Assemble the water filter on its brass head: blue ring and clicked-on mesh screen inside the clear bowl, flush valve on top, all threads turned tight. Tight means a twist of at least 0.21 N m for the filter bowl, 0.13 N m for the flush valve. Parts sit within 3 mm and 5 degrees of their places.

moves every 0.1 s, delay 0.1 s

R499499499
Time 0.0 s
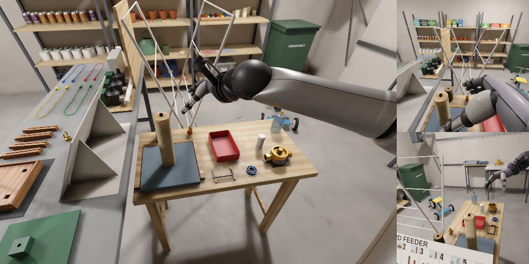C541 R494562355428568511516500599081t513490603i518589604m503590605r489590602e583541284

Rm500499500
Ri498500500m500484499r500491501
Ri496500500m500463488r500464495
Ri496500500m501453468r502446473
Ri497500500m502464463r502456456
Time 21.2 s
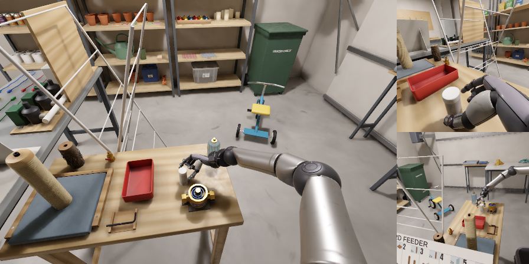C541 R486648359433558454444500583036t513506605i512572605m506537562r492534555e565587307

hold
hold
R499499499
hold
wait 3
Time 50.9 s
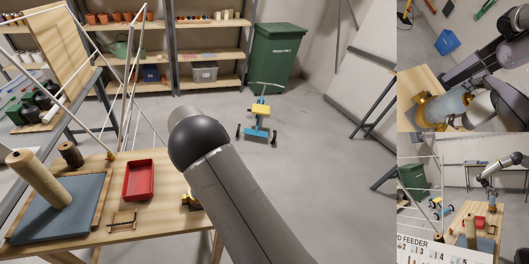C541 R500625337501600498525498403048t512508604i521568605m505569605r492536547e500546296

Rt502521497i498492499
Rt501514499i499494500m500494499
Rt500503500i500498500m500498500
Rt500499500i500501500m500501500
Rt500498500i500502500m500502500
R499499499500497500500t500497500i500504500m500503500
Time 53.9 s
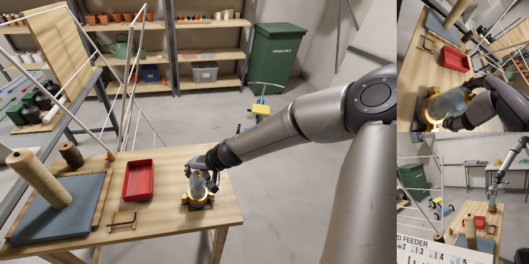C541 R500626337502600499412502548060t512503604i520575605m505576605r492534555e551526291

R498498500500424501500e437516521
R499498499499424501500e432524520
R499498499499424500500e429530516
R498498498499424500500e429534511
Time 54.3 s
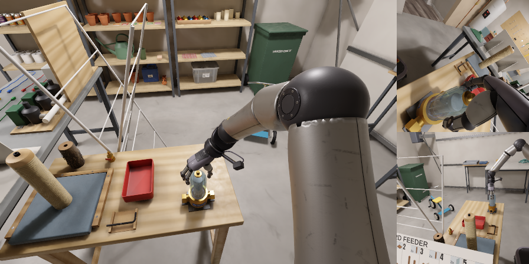C541 R500626337501600501406501466060t512503604i520575605m505576605r492534555e534530297

R497499497499424500500
R497499497499424500500e448530501
R498499497499424500500
R499499498499433499500
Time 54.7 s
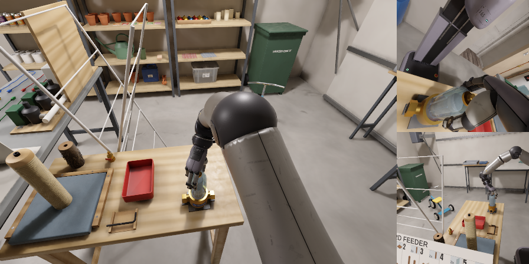C541 R500625337500600501465501406060t512503604i520575605m505576605r492534555e514540300

R499499499499445499500
R499499499499463499500
R500499499500480500500
hold
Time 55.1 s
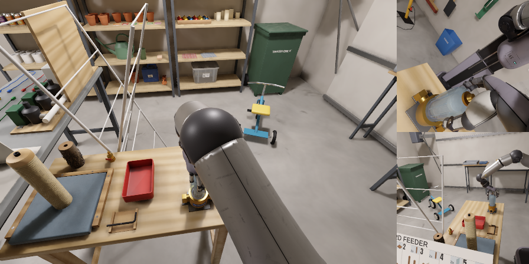C541 R500625337500600500530500405060t512503604i520575605m505576605r492534555e504544297

hold
hold
hold
Rt500505500i500495500m500495500
hold
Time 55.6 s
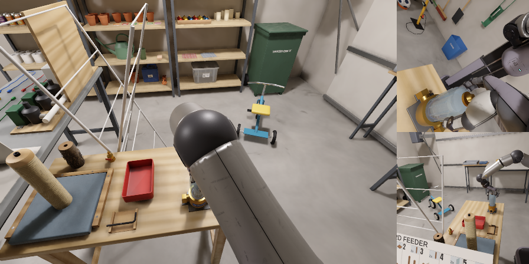C541 R500625337500600500537500407060t512503604i520575605m505576605r492534555e503544296

R500499499500501500500t500505500m500495500
R500499499500503500500t500505500i500495500m500495500
R500499499500512500500t500501500i500499500m500499500
R500500500500523500500t501516499i499493500m500493499r500500499
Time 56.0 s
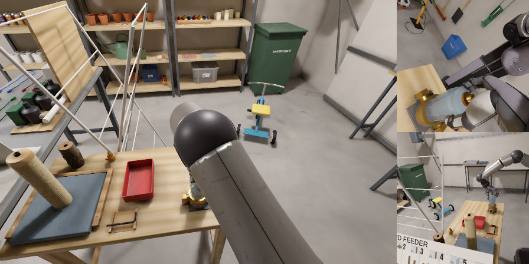C541 R500625337500600500536500407052t512507604i520571605m505571605r492534555e503544297

R499500500500540500500t503531494i499486498m500486496r500500497
R500500499500554500500t504542487i498479496m499480494
R500499499500564500500
R500499499500568500500t504541487i498478496m499478494r500500498
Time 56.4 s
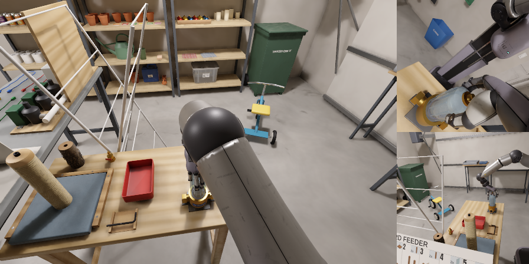C541 R500625337500600500491500400047t512510605i520569605m505570605r492534553e508543299

R499499499500569500500t504538488i498479496m500479494r500500498
R499499499500570500500t504533491i498483497m500483496r500500498
R499499499500570501500t503527494i498486498m500486497r500500498e513472484
R499499499500570501500t502520497i499490499m500490498r500500498
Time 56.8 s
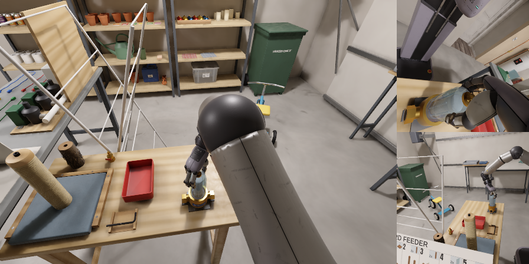C541 R500625337501600500430501428047t512509605i520569605m505569605r492534551e511538297

R499499499500570501500t502516498i499492500m500492499r500500498
R499499499500570500500t502514498i499493499m500493499r500501498
R499499500500570500500e507471473
R499499500500569500500t502521497i499491499m500490498
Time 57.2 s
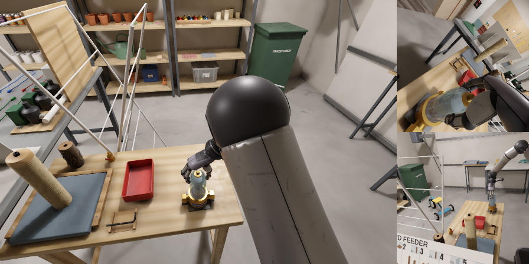C541 R499625337500600500400500499049t512508604i520569605m505569605r492535548e513528290

R500499500500569500500t503531494i499487499m500486497r499501499e508476473
R500499499500568500500t503535492i499485498m499485496e493483471
R500499498500559500500t503536491i498484497m499485496e485489474
R500499498500546500500t503534492e478496478
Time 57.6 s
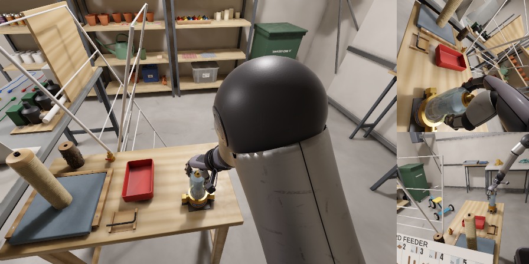C541 R500625338500600500429500570048t513508604i520568605m505568605r491536547e514521282

R499499498500529500500t503532493i498486498m500486497
Rt503529494i499487498m500487497
Rt503526495i499488498m500488497
Rt502523497i499489499m500489498
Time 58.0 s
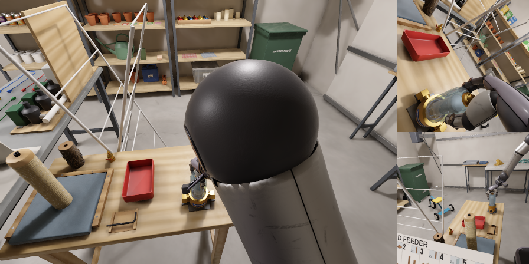C541 R500626337500600500463500593048t512509604i520569605m505569605r491536547e509520275

R499499499t502521497i499490499
Rt502520497m500490498
Re508498503
Rt503523497i499488499m500488498e518496507
Rt503527495i499486498m500486497e526494510
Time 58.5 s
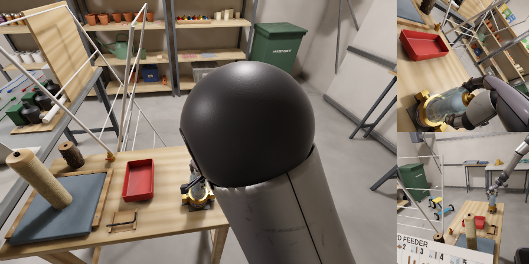C541 R500626337500600500464500593048t512509604i520569605m505569605r491536547e508520275

Rt503529494m500485496e528495510
Ri498485498e527496510
Re525497509
Ri498486498m500486497e523498508
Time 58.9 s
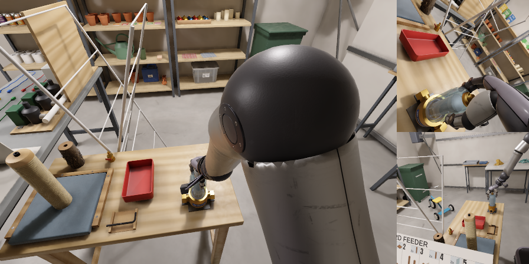C541 R500626337500600500464500593048t512509604i520569605m505569605r491536547e517518278

Re522499508
Rt502518498i499492499m500491498e519500506
Rt500503500i500498500m500498500
Rt500499500i500501500m500501500
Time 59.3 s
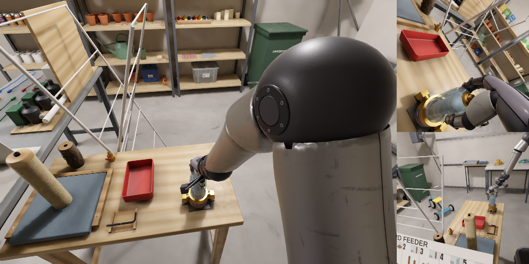C541 R500626337500600500464500593048t512508604i520569605m505569605r491536547e524518281

Rt500498500i500502500m500502500
R499499499500495500500t500497500i500503500m500503500
R500499499500485500500t500494500i500506500m500506500r500499501
R500500499500470500500t501496500i500505500r500499504
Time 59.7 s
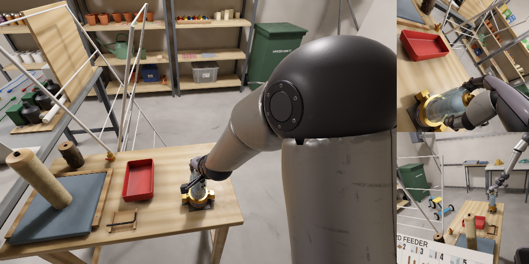C541 R500625337500600500463500593053t512506605i520572605m505572605r491536547e526518282

R499500499499453500500t501498500i500502500m500502500
R499500500499440500500t500501500r501499505
R500500501500431500500t500501500m501499500r501499504e613571530
R503499502501428500500r500499504
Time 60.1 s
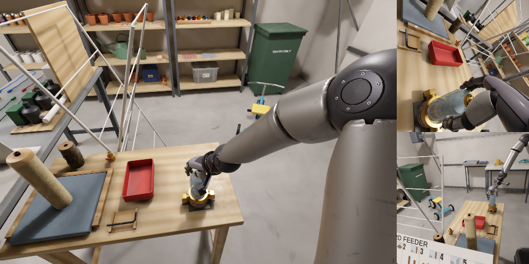C541 R498626336500600498420501561061t513502605i520576605m505576606r491534552e559530292

R505499503502427501500
R505498502501426501500
R503498501500426501500r500500501
R501498500499425501500
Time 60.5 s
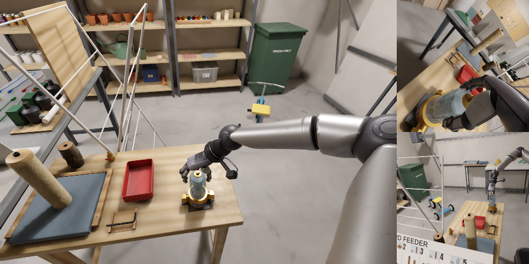C541 R499626337502600500400502493060t513503605i520575605m506575606r491534555e572549298

R499499499499425501500
R498499498499425501500
R498499498499425500500
R498499498499425500500
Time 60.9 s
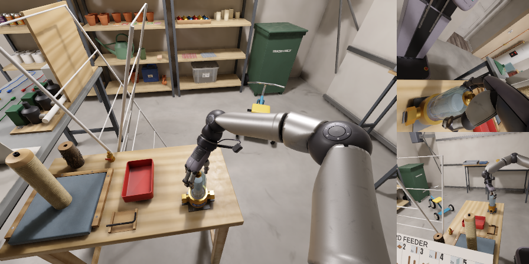C541 R500626337500600501447501415060t513503605i520575605m506575605r491534556e556558309

R499499498499425499500
R499499498500425499500
R499499499500425499500
R499498499500428499500
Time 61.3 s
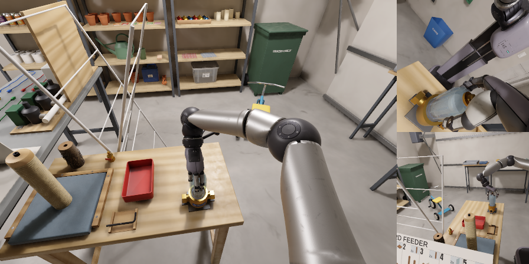C541 R500626337499600500518500402060t513503605i520575605m506575606r491534556e543559312

R499498499500439499500e484492498
R500498499500454499500e499504501
R500499499500472499500
hold
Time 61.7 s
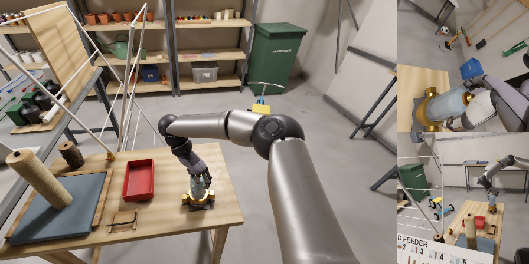C541 R500625337500600500581500442060t513503605i520575605m506575606r491534556e538558312

hold
hold
hold
Re503504501
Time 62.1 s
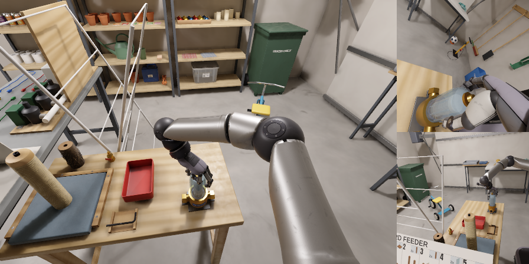C541 R500625337500600500585499448060t513503605i520575605m506575605r491534556e538558312

Re505509502
Re506513503
Rt500505500i500495500m500495500e506515503
Rt500510500
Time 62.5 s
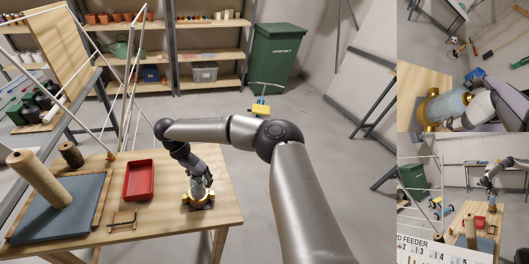C541 R500625337500600500585500448060t513503605i520575605m506575606r491534556e539561313

R499499499500501500500t500505500i500495500m500495500
Rt499500500i500495500m500495500
R499499499501504500500t500509500m500495499r500500499
R499499499501513500500t502525496i499488499m499488497r500500498
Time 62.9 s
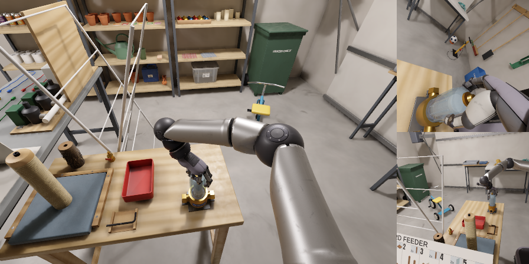C541 R500625337500600500585499447052t513507605i520571605m506571606r491534556e540563313

R499499499500525500500t504540489i498481497m499482495r500500497
R499499499500543500500t504540487i498479496m499481494
R500499499500558500500t504541486i498477496m500478494r500500498e516510500
R500499498500568500500t504539487r500500498
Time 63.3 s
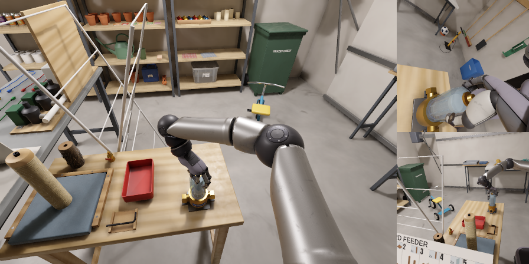C541 R500625337500600500570500429047t512510605i520570605m505570605r491534553e540564313

R500499498500572500500t503535490i498480497m500481495r500500498
R500499499500573500500t503529493i498484498m500485497r500500498
R499499499500574500500t502522496i498488499m500489498r500500498e551503488
R499499499500574500500t502516498i498491500m500491499r500501498
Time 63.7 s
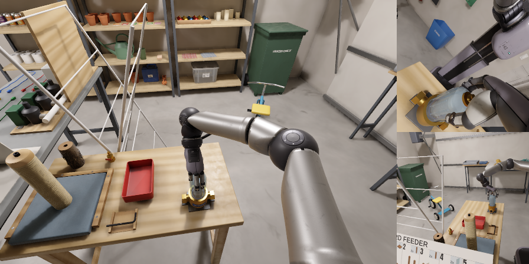C541 R500626337500600501500501400047t512510605i521570605m505570605r491534551e550566312

R499499499500574500500t502512498i498493499m500493499r500501498
R499499499500573501500t501511499i498494499m500494499r500501498
R499500499500573501500t501516498i498491499m500491499
R500499499500572501500t502526496i498486499m500487498r500501499e548490468
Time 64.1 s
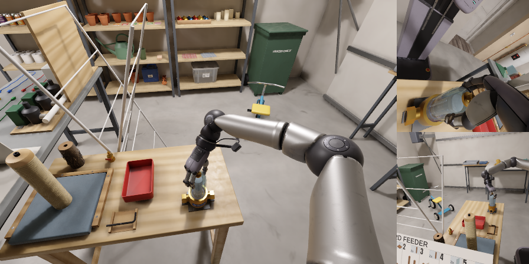C541 R500626337501600500420501440049t513508604i520570605m505570605r491535548e571565304

R500499500501570500500t503537490i498481497m500482495
R499499499501563501500i498480497
R499499499501555501500e513477482
R499499499501549501500t503534491i498481497m499483496
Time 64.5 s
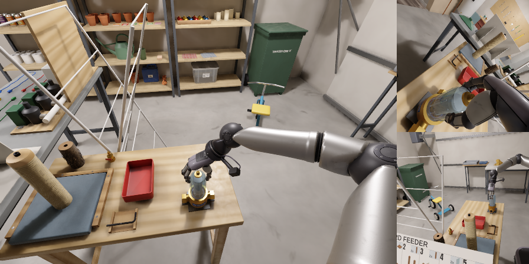C541 R500626337502600500400502505048t513510605i520570605m506570605r491536547e580561297

R499499499500546501500t503531492i499483497m499484496e496471492
R499499499500545501500t502527494i499485498m499486497e494479496
R499499499500544501500t502523496i499487499m500488498
R499499499500549500500t502520497i498489499m500490498
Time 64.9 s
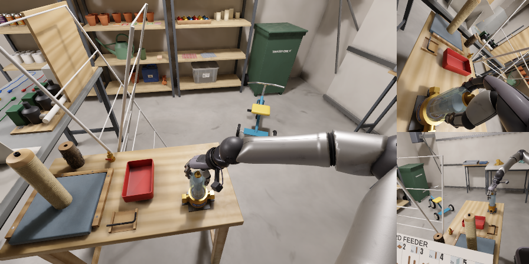C541 R500626337501600500417501555048t513510605i520570605m505570605r491536547e580553294

R499499500501557500500t502518497i498490499m501490498
R499499500501565500500t501517497m501491498e469493520
R499499500502570500500t502520497i499488499m500489498
R499499500502573500500t502527494i499484498m500486497
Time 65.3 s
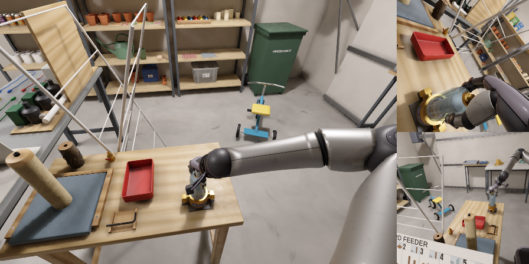C541 R500626337501600499462501593048t513509604i520570605m506570605r491536547e575550297

R499499500501574500500t503531493i498483498m499484497
R499499499501574500500e441499522
R499499499501574500500
R499499499500574499500t503530494i498485498m500487497e451511516
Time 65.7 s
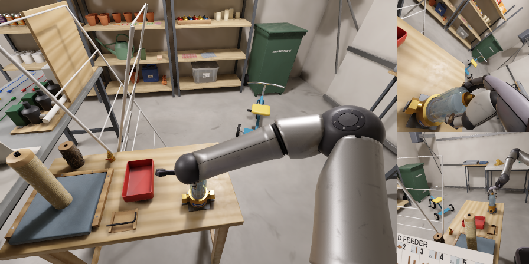C541 R500626337500600500542501591048t513509605i520569605m505569605r491536547e557547305

R499499499500574499500t502528494i499487498m501488497
R499499498500574499500t502526495m501489497e456503505
R499500498500573499500t503524496i499489499m500490498e454491498
R499500498500572500500t503523496e449480490
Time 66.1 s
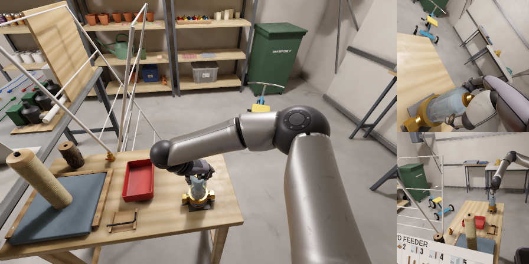C541 R500626337500600500595500531048t512508605i520569605m506569605r491536547e542550309

R499500498500568500500i498490499m500491498e441474482
R499499498500565500500e436476476
R500499499501564500500t501526496i499488499m500490498e433486475
R500499500502565500500t501530494i499487498m499489497e435498475
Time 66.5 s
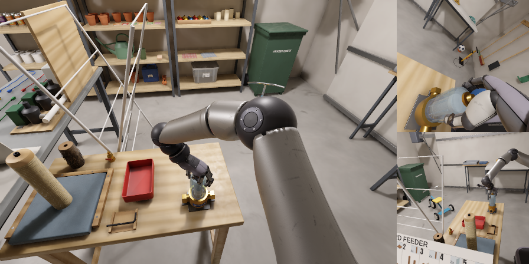C541 R500626336501600498589499455048t514508604i520569605m506568605r491536547e524543304

R499499500502558500500t501529494e443509479
R499498501502549500500m500490498e454515484
R498498501501532501500t503529495e469514490
hold
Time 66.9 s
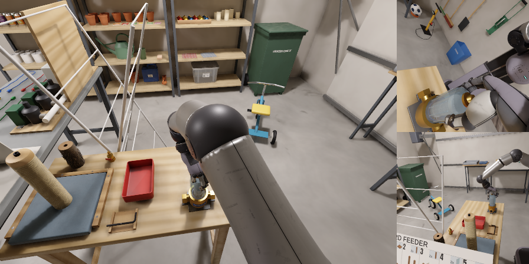C541 R500626337501600500536499407048t512508604i520569605m506568605r491536547e503545297

Rt503526495i498488498
Rt503524496i498488499
Rm499489498
Rt503523496
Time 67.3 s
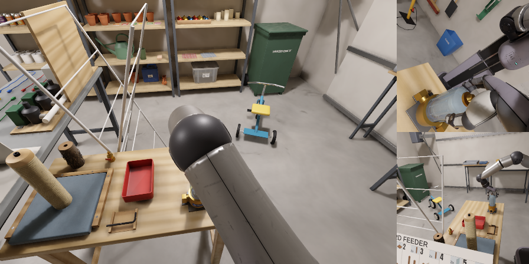C541 R500626337500600500528500404048t512509604i520570605m506569606r491536547e501546296

Rt501514499i499492500m500493499
Rt500502500i500498500m501499500
R500499499500496500500t499499500i500501500m501501500
R500499499500486500500t499498500i500502500m500502500
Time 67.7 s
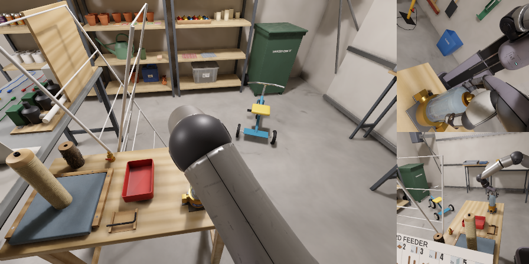C541 R500626337500600500528500404050t513508605i520571606m506570606r491536547e501546296

R500499499500472500500t500497500i500503500m500503500e497494494
R500499499500454499500t500493500i500506500m500506500r500499501e503486493
R500499499500441500500t500495500i500504500r500499504e508479491
R500499499500433500500t500498500i500501500m500502500r500498505e510474488
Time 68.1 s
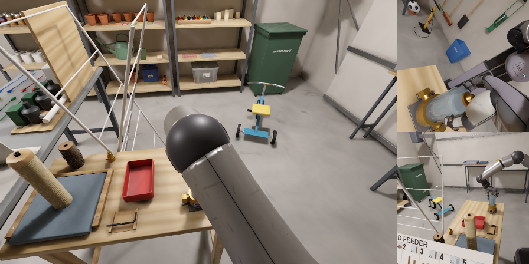C541 R500626337500600500551500414057t513505605i520574606m506574606r491536547e500544295

R499499499500430500500r500499505e513471487
R498498499501429500500t500501500r500499504e514469484
R498499500501429500500t500501500r500500503e518469484
R498499500501429500500m500499499e517470481
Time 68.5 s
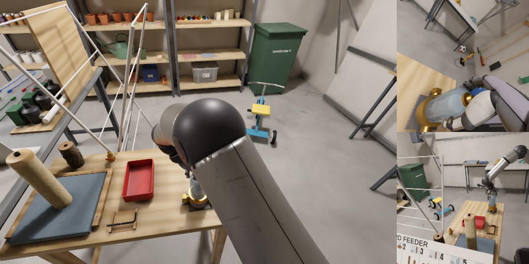C541 R500626337500600500599500483061t513502605i520576606m506576606r491534554e506533290

R499499500500429500500
R499498499500429499500r500500501e512472475
R499498499500433499500e512475477
R499499498500444500500e517481486
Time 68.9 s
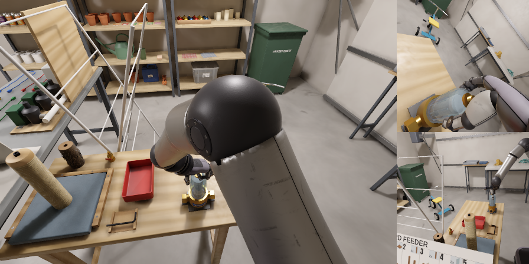C541 R500626338500600500586500551060t513503605i520576606m506575605r491534555e509526284

R499500498500458500500
R499500498500476500500
R499500499500489500500
R499499499
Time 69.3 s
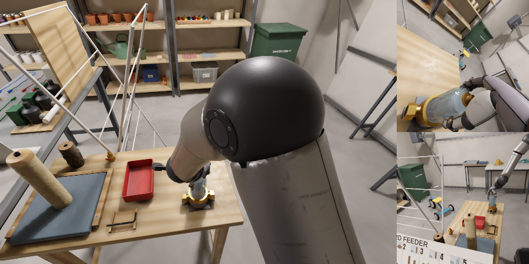C541 R500626337500600500547500588060t513503605i520576606m506575605r491534556e513521280

hold
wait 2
Rt500502500i500498500m500497500
Rt500510500i500490500m500490500
R500500500500501500500t500505500i500498500m500497500
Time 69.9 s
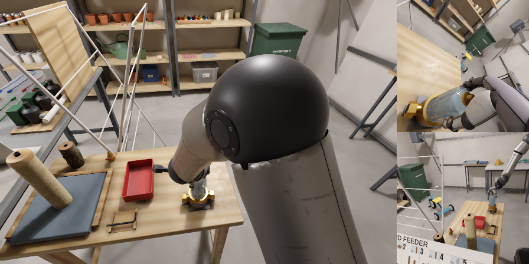C541 R500626337500600500545500589058t513504605i520574606m506574605r491534556e513520280

Rt501517499i499493500m499493499r500500498
Rt502530494i499487499m499486497
R499499499500502500500t503539489i498481497m499481495r500500497
R500499500500510500500e502502505
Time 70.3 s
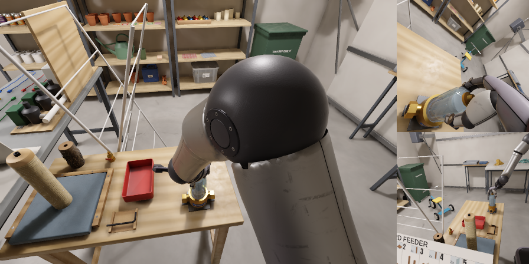C541 R500626337500600500546500589048t513510605i520570606m505570605r491534554e513520280

R500499500500520500500t504540486i498477495m500477493r500500498
R500499500500535500500r500500498
R500500500500548500500t504539487i498479496m500478494r500500498e494516518
R500499499500557500500t503537489i498482497m500481495r500500498
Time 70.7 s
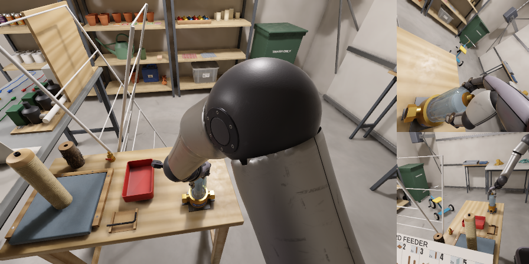C541 R500626337500600500561500579047t512509605i521569605m505569605r491534552e513522282

R499499499500561500500t503532492i498485498m500484496r500501498
R499500499500562500500t503527494i498488498m500487497r500501498e492526523
R499500499500562500500t503523496i498490499m500488498r500501498
R499500499500560500500t503520497i498491499m501490498r500501498
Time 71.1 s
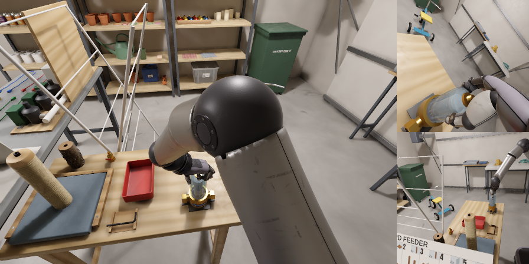C541 R500626337500600501597500525048t512509605i520569605m505569605r491535549e510529289

R499499499500557500500e502525522
R499499499500548500500t502523496i499489499m500488498r500501499
R499499499500538500500t503530493i498485498m500484496
R499499499500531500500t504536490i498481497m499481495
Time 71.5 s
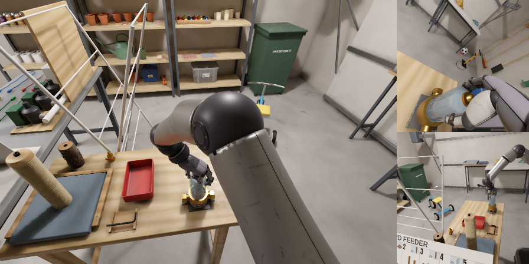C541 R500626337500600500590500457048t511509604i521570605m505570605r491536547e510538297

R499499498500528500500t506538489i497480497m499479495
R499499498500527500500m499479494e500508505
R499499498500527501500t508537490i497481497m499480495
R498499498500527501500t509534491i498483497m499482495e494506501
